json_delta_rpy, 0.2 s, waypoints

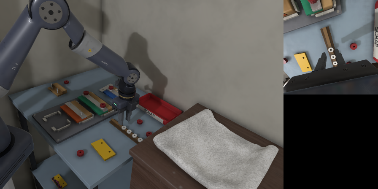R 335 -409 58, 0 1 -100, 84 -55 0, 31. Camera -380 -543 652, 84 9 -53, 17 -98 10

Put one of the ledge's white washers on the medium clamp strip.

{"arm": {"position": {"x": 0.3, "y": -1.7, "z": -0.3}, "rotation": {"roll": -0.3, "pitch": -0.3, "yaw": -0.6}}}
